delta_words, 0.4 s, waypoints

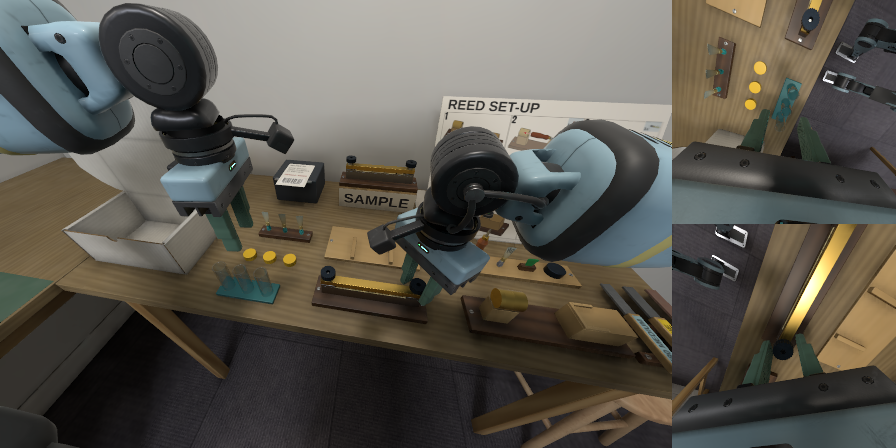R 132 319 204, -1 100 0, -48 0 88, 33. L -145 232 243, 1 100 -1, -4 -1 -100, 40. Base. Camera 380, 0 67 75, 100 0 0

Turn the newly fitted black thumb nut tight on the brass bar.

R right 0 ccw 55 L right 0 B501500500
